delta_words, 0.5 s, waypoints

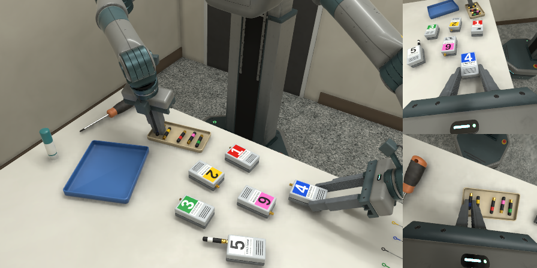R -124 682 816, 10 97 24, 92 0 -38, 8. L 274 674 557, -68 65 35, 45 0 89, 49. Camera 702, 0 65 76, 100 0 0

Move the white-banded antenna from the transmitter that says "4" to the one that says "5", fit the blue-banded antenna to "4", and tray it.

R right 0 tipaway 0 close 8 L left 61 up 71 away 21 tipaway 1 tipleft 2 close 9
